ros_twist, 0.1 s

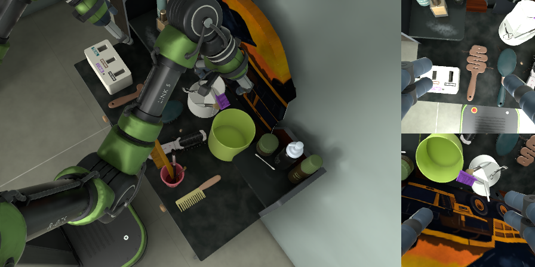R 564 -81 377, 19 13 -97, -42 90 4, 76, tips 0 -47 146, 12 46 147, -12 46 147. L 449 199 348, 45 4 -89, -1 -100 -5, 76, tips 0 47 146, 12 -46 147, -12 -46 147. Base. Camera 251 -350 1030, 28 27 -92, 82 -57 8

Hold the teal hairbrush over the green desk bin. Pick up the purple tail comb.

right_twist: {linear: {x: -0.001, y: -0.002, z: -0.091}, angular: {x: 0.00, y: 0.00, z: 0.00}}
right_gripper: {position: 0.076}
right_thumb: {thumb_x: 0.000, thumb_y: 0.000, thumb_z: 0.000}
right_index: {index_x: 0.000, index_y: 0.000, index_z: 0.000}
right_middle: {middle_x: 0.000, middle_y: 0.000, middle_z: 0.000}
left_twist: {linear: {x: -0.001, y: -0.002, z: -0.091}, angular: {x: 0.00, y: 0.00, z: 0.00}}
left_gripper: {position: 0.076}
left_thumb: {thumb_x: 0.000, thumb_y: 0.000, thumb_z: 0.000}
left_index: {index_x: 0.000, index_y: 0.000, index_z: 0.000}
left_middle: {middle_x: 0.000, middle_y: 0.000, middle_z: 0.000}
cmd_vel: {linear: {x: 0.000, y: 0.000}, angular: {z: 0.00}}
